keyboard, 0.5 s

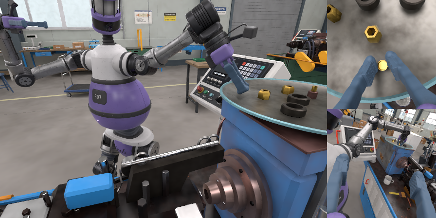R -571 -18 911, 98 7 -20, -19 -3 -98, 100. L 213 151 495, 53 82 -22, -38 0 -93, 15. Camera 595, 0 40 92, 100 1 0

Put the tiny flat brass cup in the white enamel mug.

L> a69 r39 w30 i1 e9 j1 x3
